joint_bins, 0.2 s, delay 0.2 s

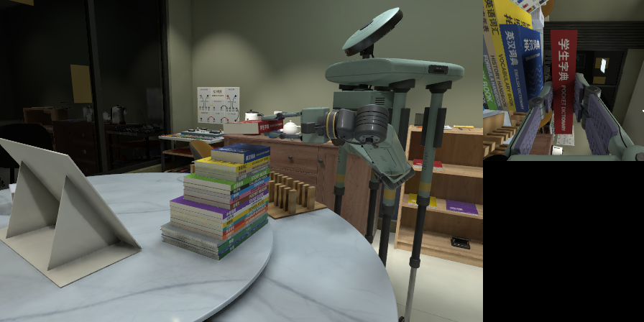R joints -73 74 46 68 45 83 -32, 772 267 303, 53 -84 -7, 4 -5 100, 28. Torso joints 599. Base. Camera 1203 956 379, -44 -88 -21, -90 45 1

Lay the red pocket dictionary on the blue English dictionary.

131 119 128 127 128 126 136 0 128 128 128 128
